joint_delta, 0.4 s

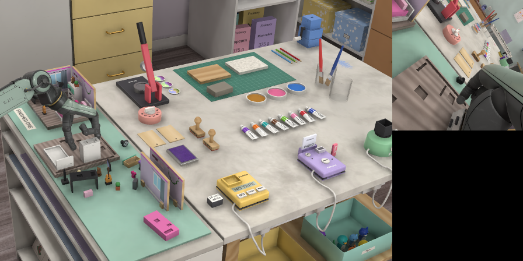R joints -34 -1 98 -27 -65 18, 522 197 825, 8 -27 -96, 97 26 1, 39, tips 20 16 149, 20 96 150, 8 52 89, -13 48 79. Torso joints 741. Camera 251 -1519 1951, 30 79 -53, 95 -32 5

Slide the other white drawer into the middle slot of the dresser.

R497501500500498502501t500500500i500501500m500500500r500500500
